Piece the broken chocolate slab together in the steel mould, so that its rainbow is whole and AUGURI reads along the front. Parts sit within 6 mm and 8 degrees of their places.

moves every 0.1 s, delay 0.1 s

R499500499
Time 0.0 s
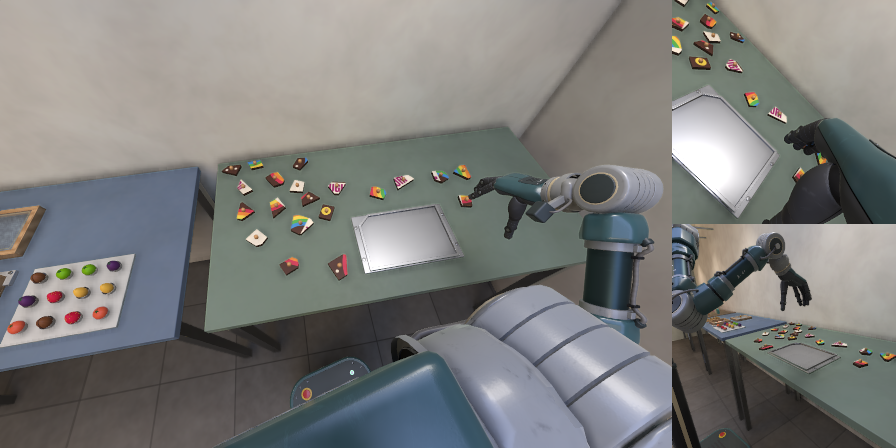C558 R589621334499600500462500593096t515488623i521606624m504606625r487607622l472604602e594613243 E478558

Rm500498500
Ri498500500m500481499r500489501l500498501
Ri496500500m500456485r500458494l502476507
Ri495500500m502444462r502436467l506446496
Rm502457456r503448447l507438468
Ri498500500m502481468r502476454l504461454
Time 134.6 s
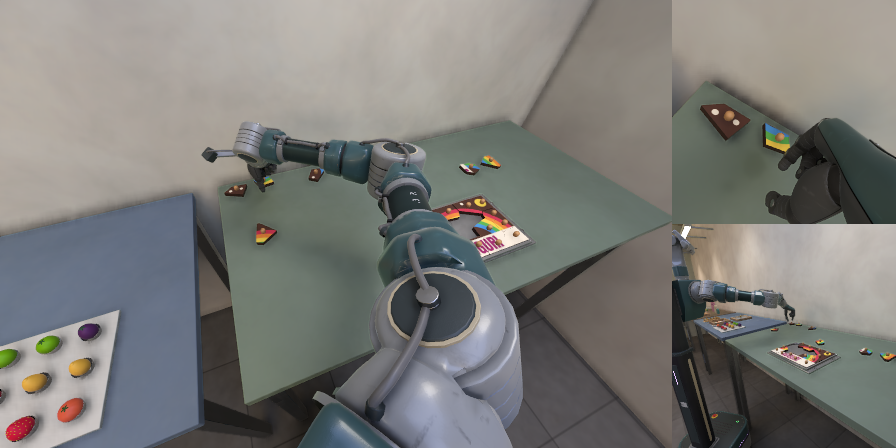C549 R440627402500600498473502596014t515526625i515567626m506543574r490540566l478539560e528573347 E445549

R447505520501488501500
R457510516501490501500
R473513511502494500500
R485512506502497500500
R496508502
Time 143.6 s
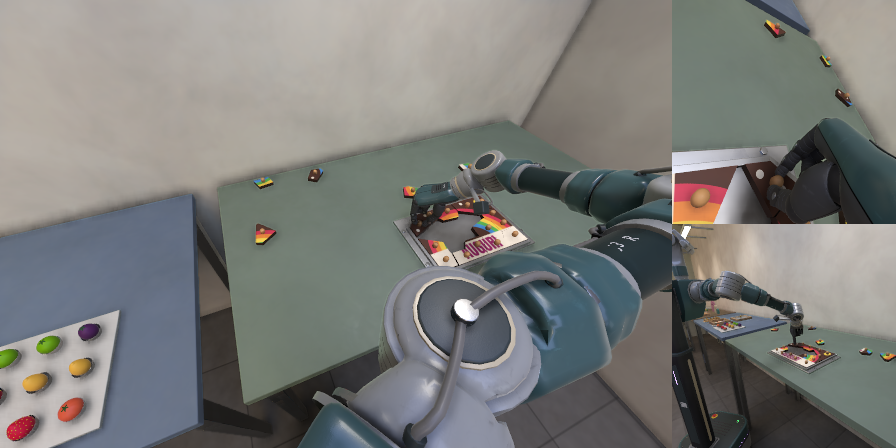C549 R559635373495600501404495529003t516533624i516557626m506545564r490542557l478541552e601551297 E445549

hold
hold
R499499500t500506498i501494498
Rt500503499i500497499
R498498500t500499500i500501500
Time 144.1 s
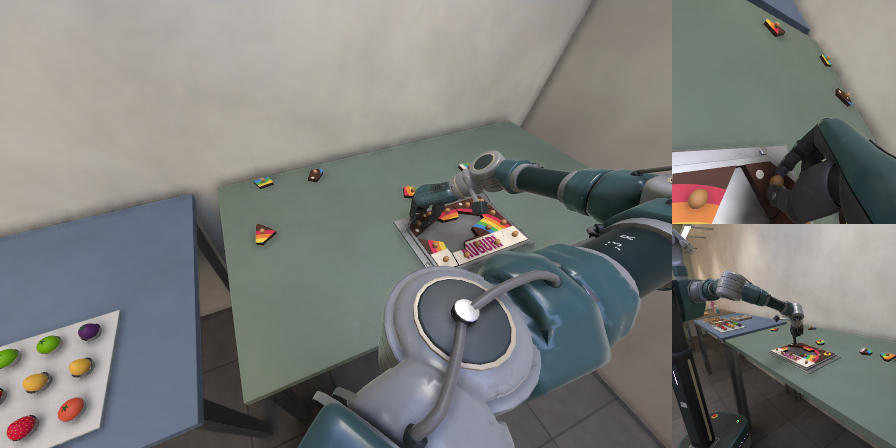C549 R559635373495600501404495529003t516533624i516557626m506545564r490542557l478541552e600551298 E445549

R498497499i500501500
R499494499t501498500i500502500
R499490500t501498500i500502500
R495486503500501500500t500496500i499505500m500500501
R488484508500502500500t499495500i499508500m500499505r500500502l500499502
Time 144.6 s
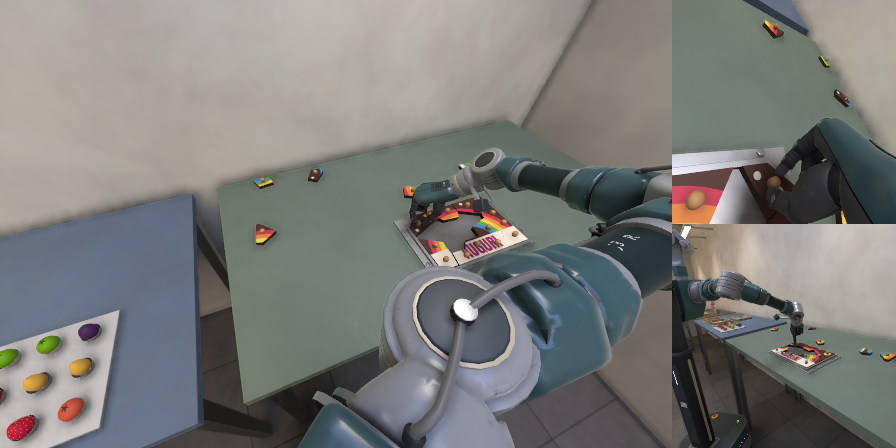C549 R559633373495600501404495529007t516530624i516559626m506545564r490542557l478541552e601550297 E445549

R474486520500505500500t499497500m500500504r500499506l501497503
R461490531500508499500m500499506l500499505
R451495539500510499500m500499505
R447498541500511499500r500500502l500500503
R444499540500511499500m500500502r500500502
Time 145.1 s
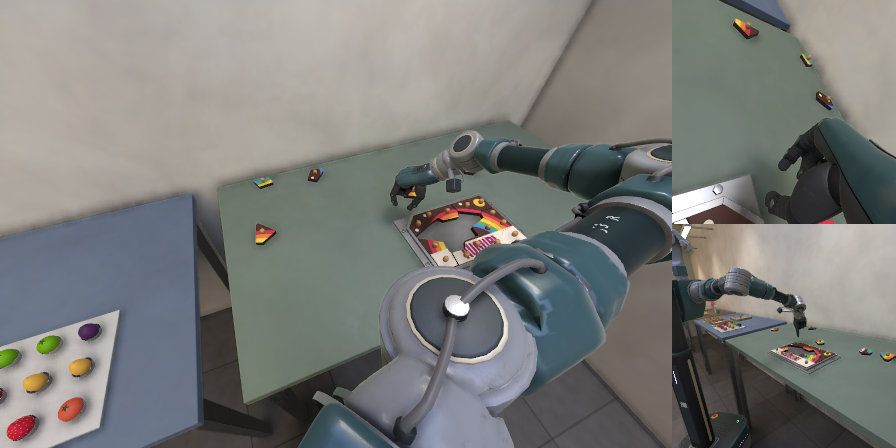C549 R545628385496600501408495539014t515526624i515567626m506544571r490541563l478539557e595547307 E445549

R443498538500512499500m500500502r500500502l501500502
R442498536500513499500r500500502
R442499534501513500500
R441499532501513500500r500499501
R440498530501513499500
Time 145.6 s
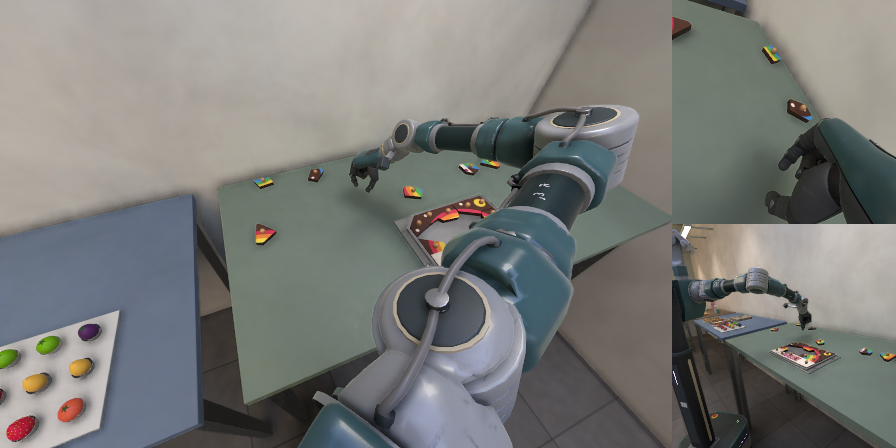C549 R516628404497600501418497557014t515526624i515567626m507543574r490541566l479539559e580548327 E445549

R438498527500514499500
R437498525500515499500
R436498522500515499500
R436498519500515499500
R435498514500516499500
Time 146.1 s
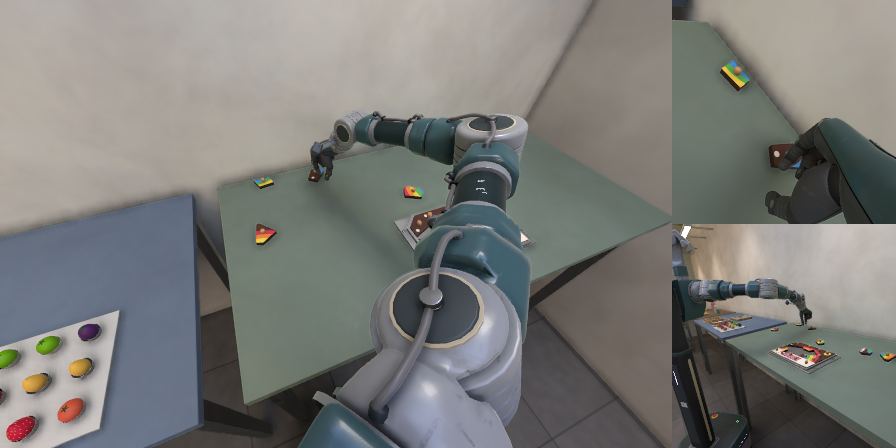C549 R485628417498600500434499575014t515526624i515567626m507543574r490540566l479539559e558558342 E445549

R435498510501516499500
R434498505501516499500e437510512
R436498502500516500500e435507508
R444501498500515500500
R455507495500512499500
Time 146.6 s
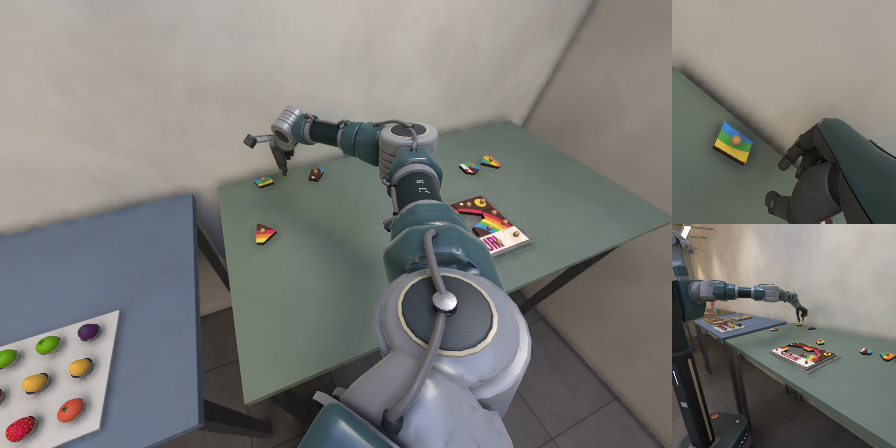C549 R455628422499600500454500589014t515526624i515567626m507543574r490540566l479539559e528565349 E445549

R471511495501508499500
R484511497501504500500
R495507498
hold
R501499498500500500500
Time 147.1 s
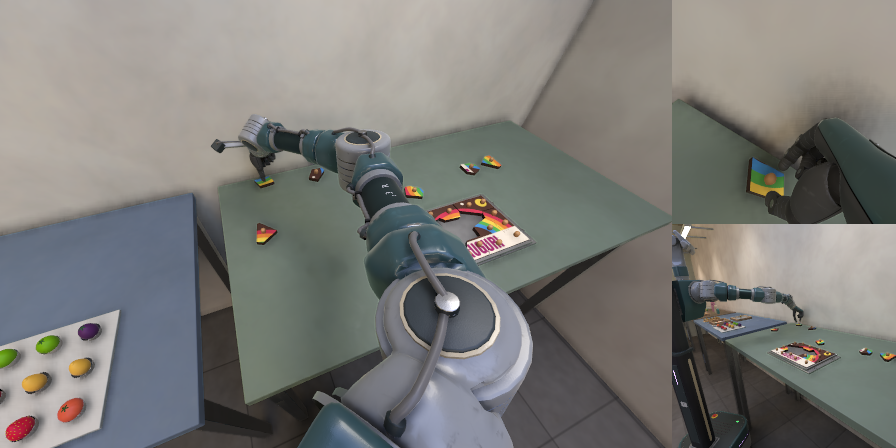C549 R438632421500600499468500595014t515526624i515567626m507543574r490540566l479539559e513568348 E445549

hold
R500499498
R499500500
R499501503
R499503504
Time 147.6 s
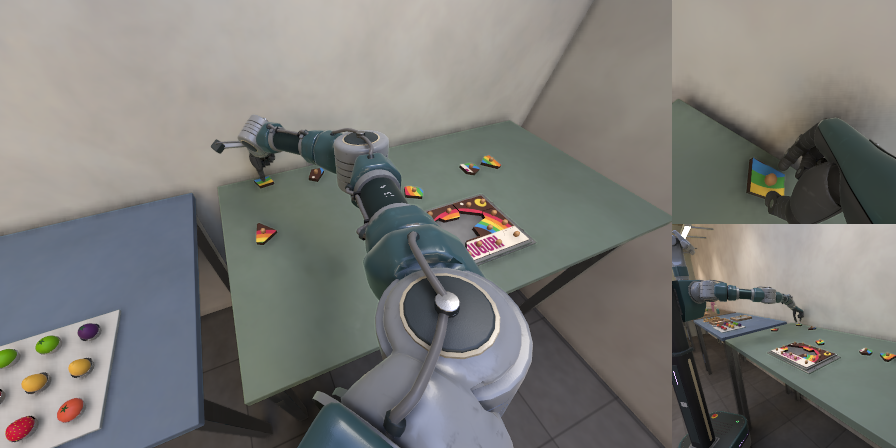C549 R438633421500600499468500595014t515526624i515567626m507543574r490540566l479539559e512568348 E445549

R500506501
R501509499t500505500i501494500
R501509498
R500507498i500494500
R500504498t500504500i500494500
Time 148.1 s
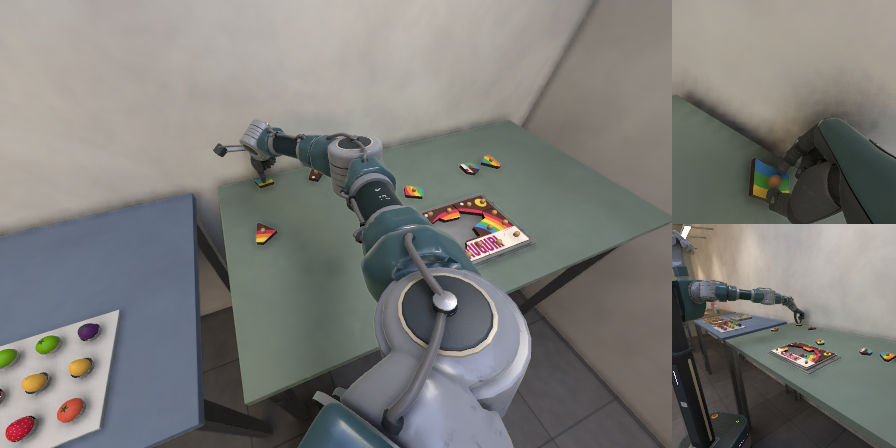C549 R437637422500600499468501595008t515530624i516563626m507543574r490540566l479539559e510570347 E445549

Rt499504500i500494500
hold
Rt500501500i501497499
R501500498t501505498i501493497m500500498r500500498l500500499
Rt501507498i501492497m500500497r500500497l500500497
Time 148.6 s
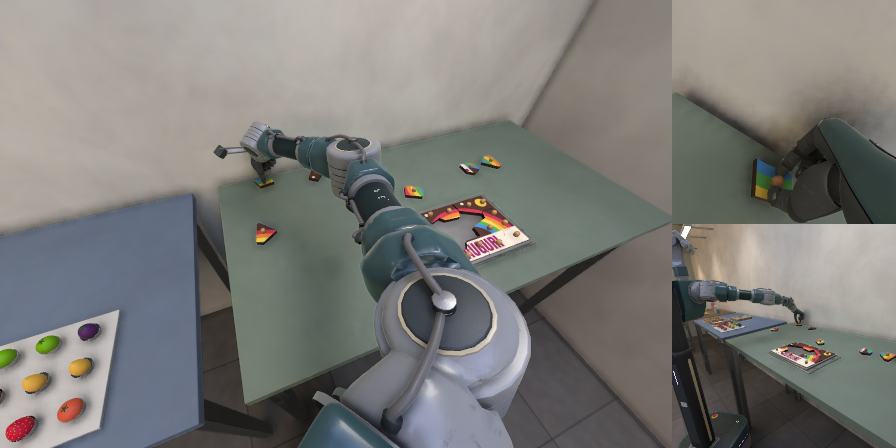C549 R437637422500600499468500595004t515532625i516558626m507543574r490540566l479539559e509571347 E445549

Rt501508498i501492498
Rm500500497r500500497
Rm500500497r500500497l501501498
Rm500500497l501501498
R500496498m500500497r500500497l501501498
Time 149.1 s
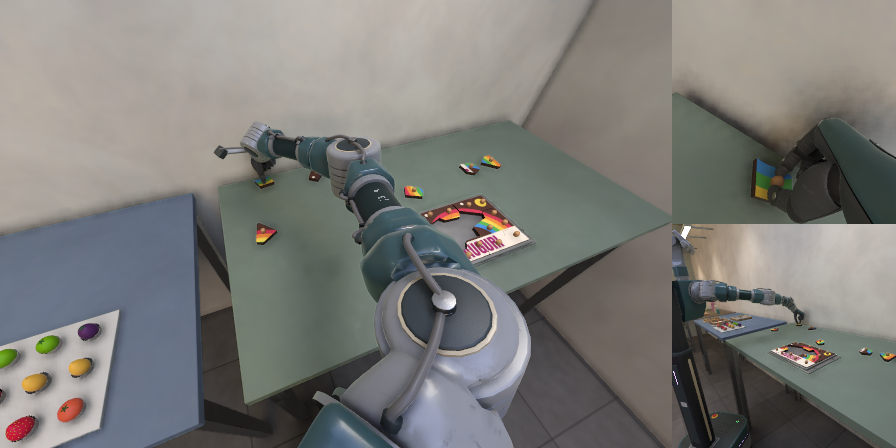C549 R437638422500600499468500595003t515533624i516557626m507543570r490540562l479540556e509571347 E445549

R501491497m500500497l500500498
R502482494
R505473489m500500497r500501498l500501498
R506469484
R507472482e520486504
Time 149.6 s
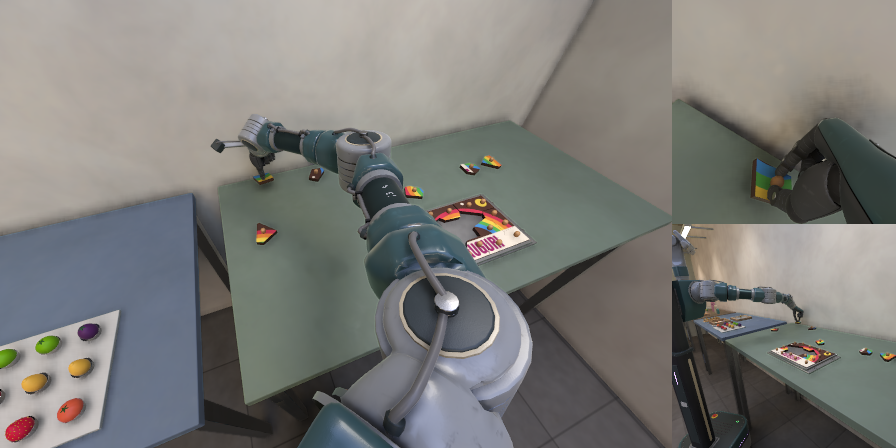C549 R439630420499600500468500595003t515533624i516557626m507544566r490540559l479541553e513568348 E445549

R505481485m500501499r500502499
R502490491
hold
hold
hold
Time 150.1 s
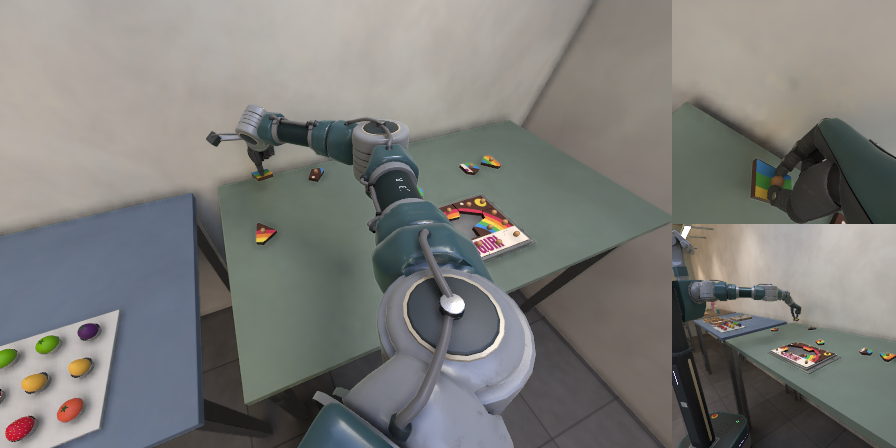C549 R440624416500600499468500595003t515533624i516557626m507544564r490542557l479541552e520564349 E445549

hold
hold
R502499498
hold
R502498498
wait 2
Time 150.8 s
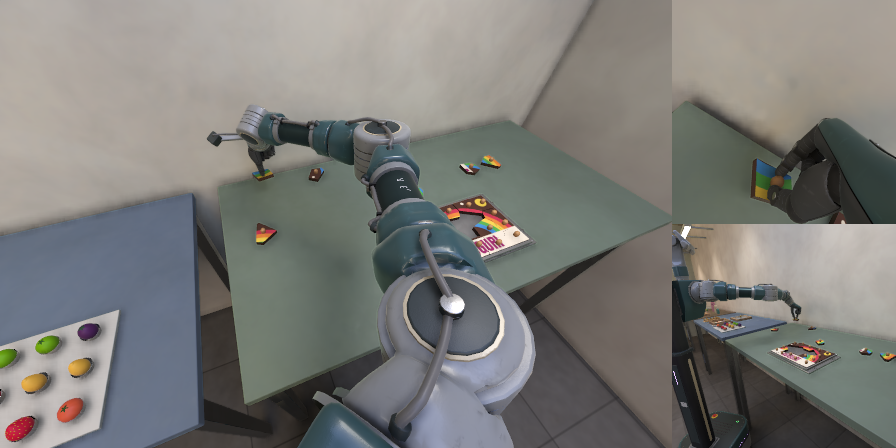C549 R440624415500600499468501595003t515533624i516557626m507544564r490542557l479541552e520564349 E445549

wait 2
B498498500
B495494500
B492489501
R502499499 B488484502
B485479503
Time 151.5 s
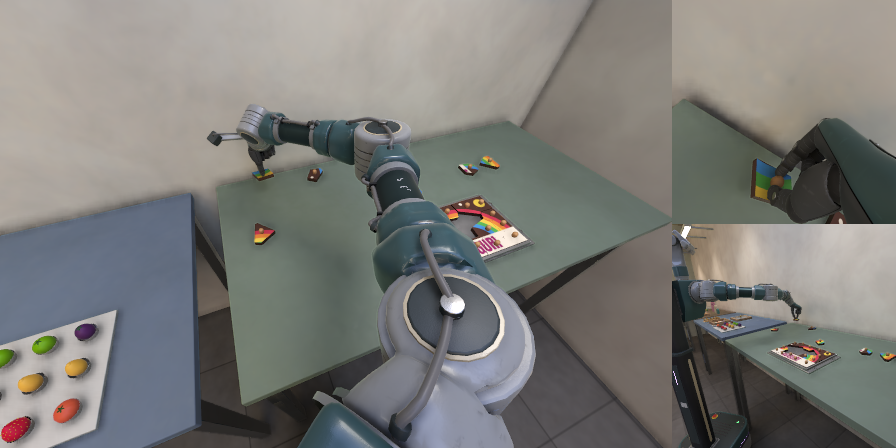C549 R441623416500600499468500595003t515533624i516557626m507544564r490542557l479541552e521564349 E445549

B481474503
B478470504
B475467504
B472464505
B470460505
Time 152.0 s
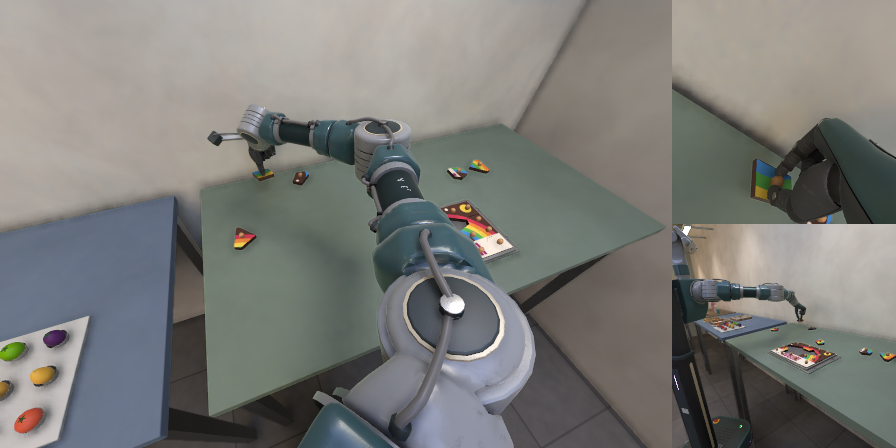C549 R441624416500600499468501595003t515533624i516557626m507544564r490542557l479541552e521564349 E445549

B468457505
B466454505
B464451506
B462449507
Rt502508498r499500500 B461447507
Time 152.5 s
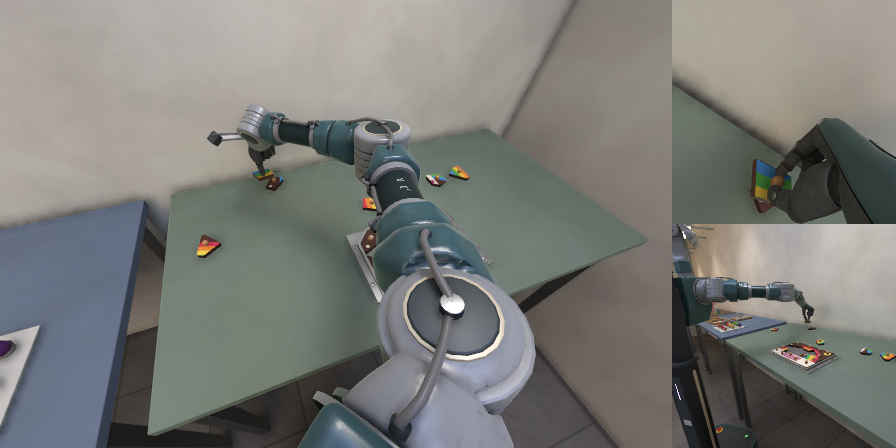C549 R441624416500600499468501595003t515533624i516557626m507544564r490542557l479541552e521564349 E445549

B460447506
B459446507
B459445507
B459445507
B459445507
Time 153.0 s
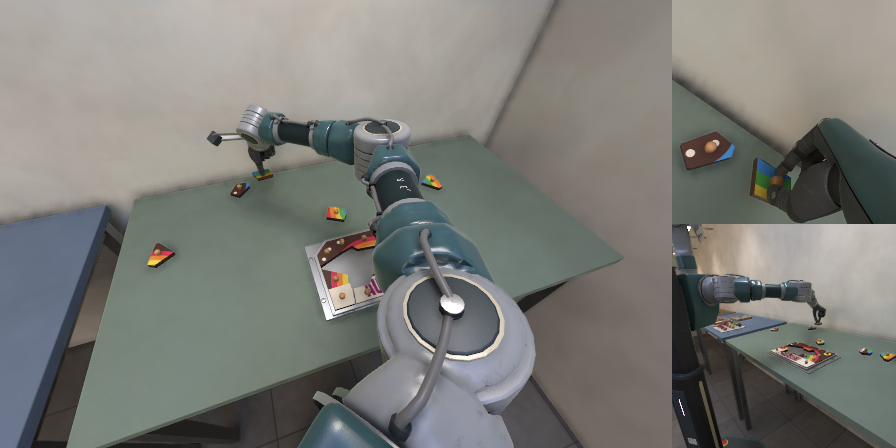C549 R440624416500600499468501595003t516533624i516557626m507544564r490542557l479541552e520564349 E445549

B460446507
B461447507
B462449506
B463451506
B465454506
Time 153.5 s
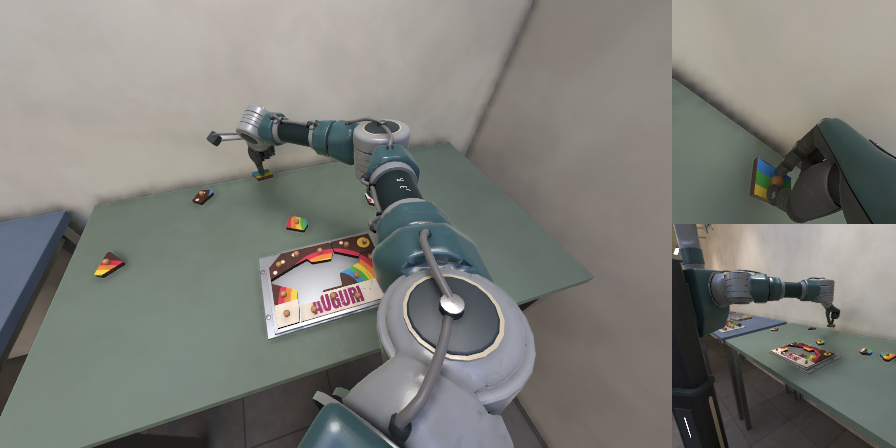C549 R440624415500600499468501595003t516533624i516557626m507544564r490542557l479541552e520564349 E445549

B467457506
B470460505
B472462505
B475466504
B478470504
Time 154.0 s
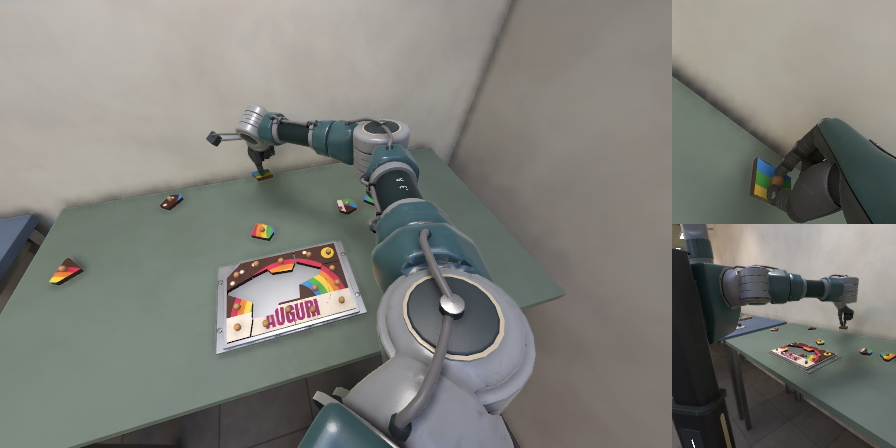C549 R440624415500600499468500595003t516533624i516557626m507544564r490542557l479541552e520564349 E445549

B481475503
B484479502
B488484502
Rt499508498 B491488501
B495493501
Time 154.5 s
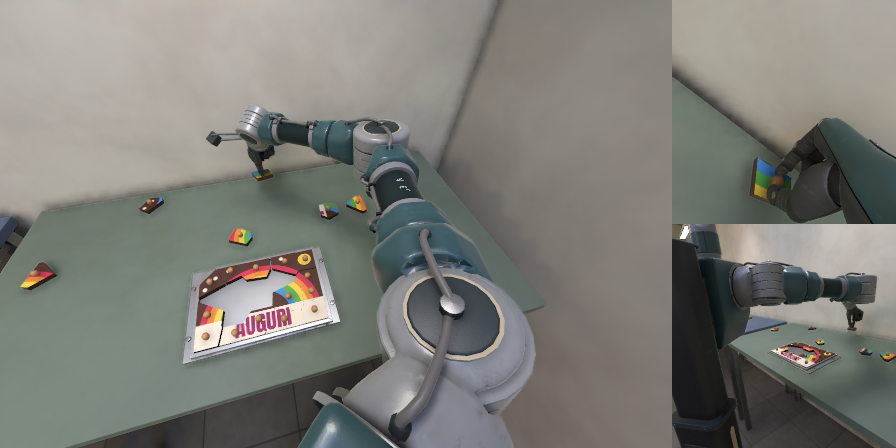C549 R440624415500600499468501595003t516533624i516557626m507544564r490542557l479541552e520564349 E445549

hold
hold
hold
hold
hold
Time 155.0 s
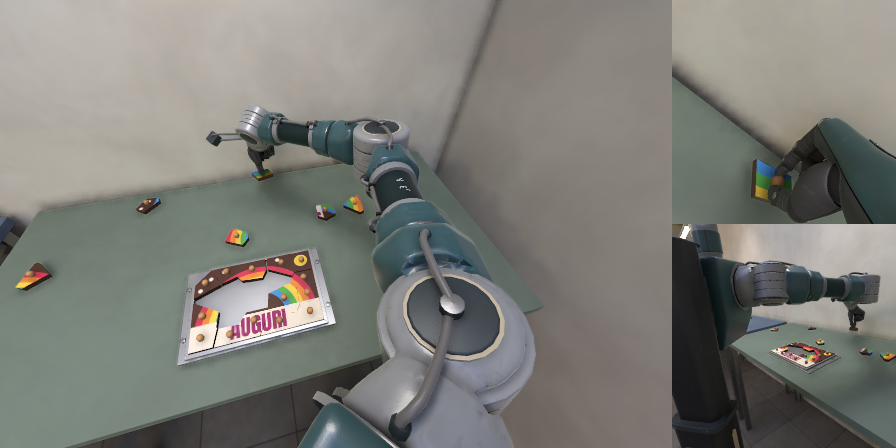C549 R440624415500600499468501595003t515533624i516557626m507544564r490542557l479541552e520564349 E445549

hold
hold
Rt501508498
hold
hold
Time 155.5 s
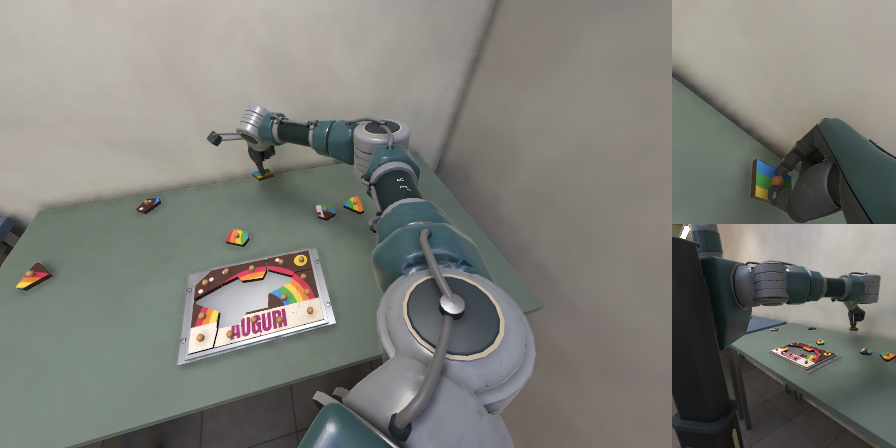C549 R440624415500600499468501595003t515533624i516557626m507545564r490542557l479541552e520564349 E445549

R501499492500494500500
R502499483500487500500
R504499471500477500500
R505499462500470500500
R505499456500464500500
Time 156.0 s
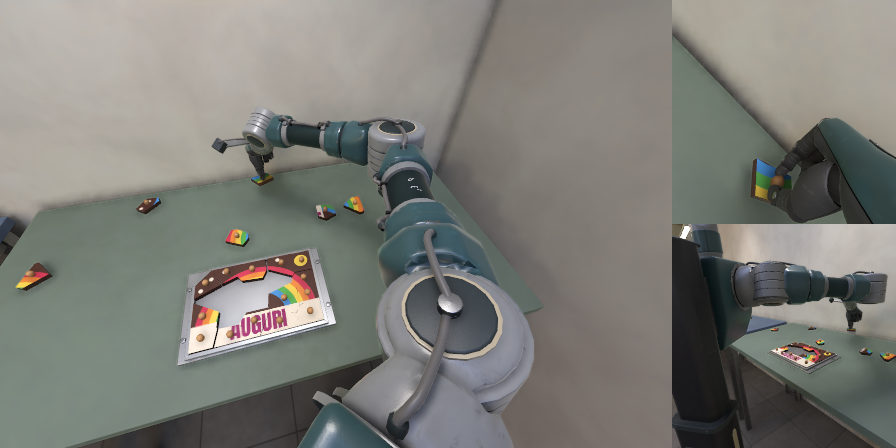C549 R441624408500600499448501585003t515533624i516557626m507545564r490542557l479541552e527564349 E445549

R505499453500461500500
R504499451500459500500
R505499451500459500500
R505499451499459500500
R505500451499459500500
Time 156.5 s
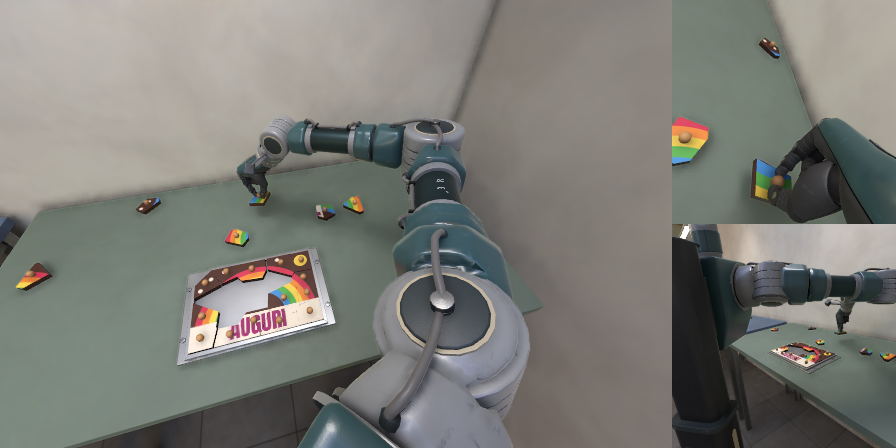C549 R444624385501600500406500533003t515533624i516557626m507545564r490542557l479541552e542562347 E445549

R504500451499459501500e505499499
R504500451499460500500
R505499452499460500500
R505499451499459500500
R505499451499459500500
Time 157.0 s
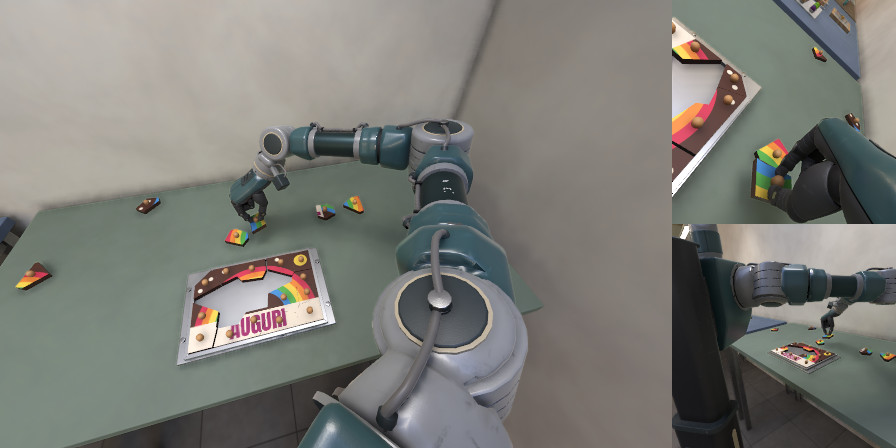C549 R447623362500600500406500465003t515533624i516557626m507545564r490542557l479541552e545562346 E445549

R504500451499459499500t502508498
R504500451499459499500
R504499451499459500500
R505499451499460500500e479505503
R505501453500461499500e476504503
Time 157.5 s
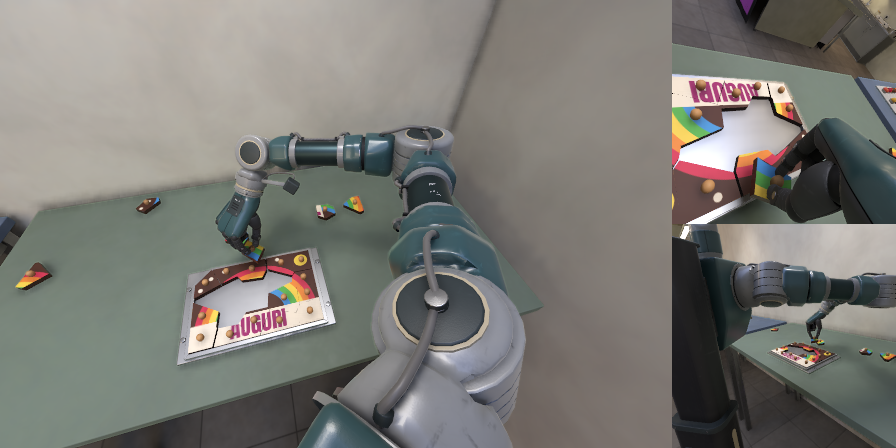C549 R449623338500600499452499412003t516533625i516557626m507545564r490542557l479541552e538566348 E445549

R504507460500466499500e476507502
R503514467500473499500e479509501
R503518480499483500500
R502516489500492500500
R501510496500498500500
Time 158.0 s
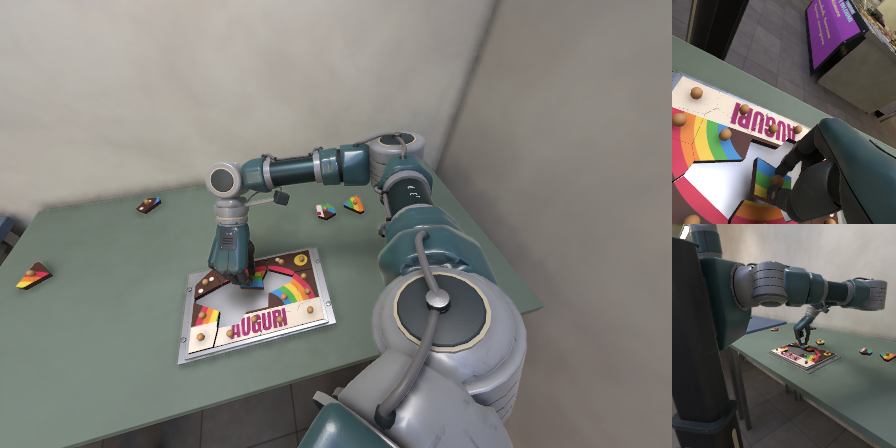C549 R451629322501600499497499400003t516533625i516557626m507545564r490542557l479541552e528569348 E445549

hold
R500500499
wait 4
R499500499
hold
hold
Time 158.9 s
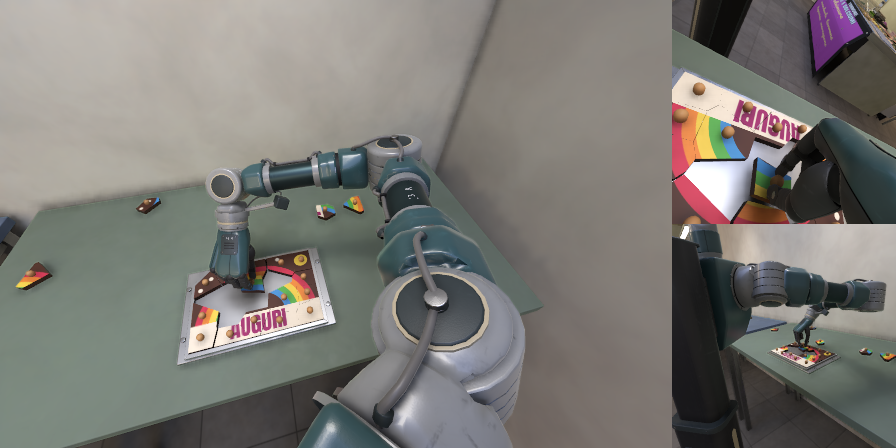C549 R451631322501600500497500400003t516533625i516557626m507545564r490542557l479541552e527570348 E445549

hold
R501500498500499500500
R501500498499496500500
R501501498498494500500
R500503498498495500500t500508498
R501505498
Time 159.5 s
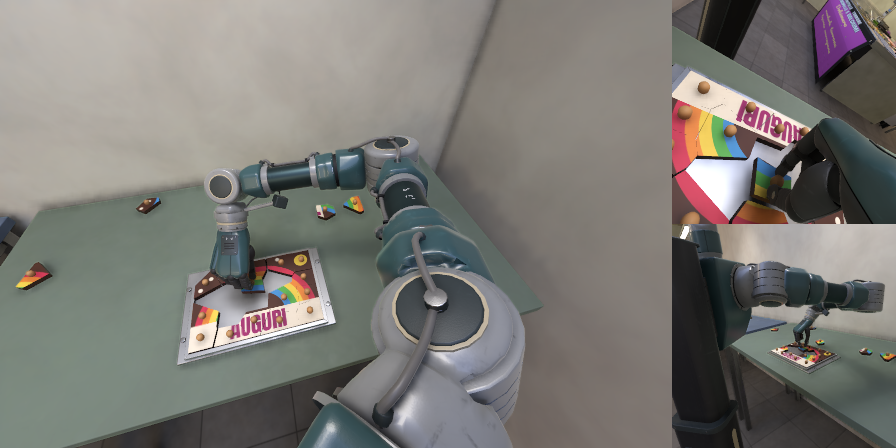C549 R451632322501600498503498400003t516533625i516557626m507545564r490542557l479541552e526571348 E445549

R501505498
R501505499
R500505500
R499504500
R500502501
